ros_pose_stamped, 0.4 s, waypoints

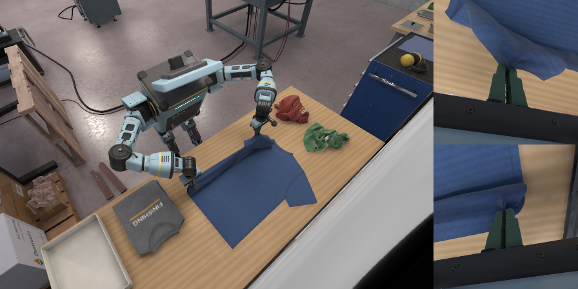R 480 -233 99, -9 0 -100, 0 -100 0, 3. L 503 249 192, -5 0 -100, -1 -100 0, 4. Base. Camera 1030 -462 1207, -48 36 -80, 64 77 -3
right_pose: {position: {x: 0.4804, y: -0.2332, z: 0.0990}, orientation: {x: 0.999, y: -0.002, z: -0.045, w: 0.002}}
right_gripper: {position: 0.0030}
left_pose: {position: {x: 0.5034, y: 0.2489, z: 0.1921}, orientation: {x: -1.000, y: 0.003, z: 0.025, w: 0.000}}
left_gripper: {position: 0.0041}
base: {forward: 0.0000, left: 0.0000, turn_left: 0.000}

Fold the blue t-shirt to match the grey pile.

right_pose: {position: {x: 0.4610, y: -0.2334, z: 0.0817}, orientation: {x: 1.000, y: -0.002, z: -0.015, w: 0.002}}
right_gripper: {position: 0.0000}
left_pose: {position: {x: 0.4612, y: 0.2485, z: 0.1577}, orientation: {x: -1.000, y: 0.002, z: 0.027, w: 0.001}}
left_gripper: {position: 0.0000}
base: {forward: 0.0000, left: 0.0002, turn_left: 0.000}
